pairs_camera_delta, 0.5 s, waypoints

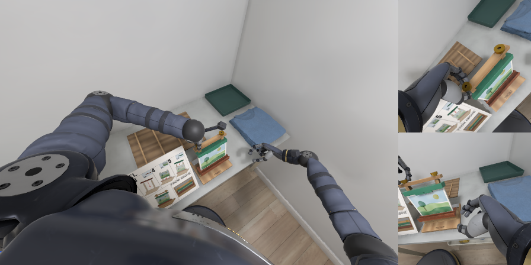R 283 126 697, -74 51 43, -23 -80 56, 25, tips 16 27 124, 23 68 126, 7 67 125, -10 40 66, -22 39 60. L -5 60 627, 12 71 70, 23 67 -71, 23, tips 15 -28 125, 24 -66 125, 6 -66 125, -9 -40 66, -21 -39 59. Base. Head 22 55. Camera 1587, 0 -57 -82

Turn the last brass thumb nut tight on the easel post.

R: position x=+0 y=+0 z=+0 grip=-1 thumb thumb_x=+0 thumb_y=+0 thumb_z=+0 index index_x=+0 index_y=+0 index_z=+0 middle middle_x=+0 middle_y=+0 middle_z=+0 ring ring_x=+0 ring_y=+0 ring_z=+0 little little_x=+0 little_y=+0 little_z=+0 | L: position x=-1 y=+0 z=+0 rotation rx=+5.0 ry=+31.9 rz=+31.5 grip=-18 thumb thumb_x=+1 thumb_y=-14 thumb_z=-4 index index_x=-1 index_y=+6 index_z=-2 middle middle_x=+0 middle_y=+7 middle_z=-3 ring ring_x=+0 ring_y=+0 ring_z=-5 little little_x=+1 little_y=+0 little_z=-3 | base forward=+0 left=+0 turn_left=+0.0 | head pan=-0.1 tilt=+0.0
